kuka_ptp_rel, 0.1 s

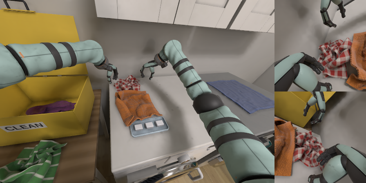R joints 88 45 -21 58 106 -105 6, 712 -228 188, 0 0 -100, 67 74 0, 35, tips 13 15 105, 18 63 106, 4 63 105. L joints 125 31 -100 53 129 -56 24, 712 -22 182, -1 0 -100, -81 59 0, 33, tips 13 -16 105, 18 -62 105, 4 -62 105. Torso joints 121. Base. Head -15 22. Camera 245 -25 473, 74 -24 -63, -25 -97 8

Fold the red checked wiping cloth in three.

R: GRIP(35.6)
L: PTP_REL {A1 0.92, A2 -0.74, A3 -2.12, A4 0.66, A5 -1.56, A6 0.86, A7 5.22}
L: GRIP(31.5)
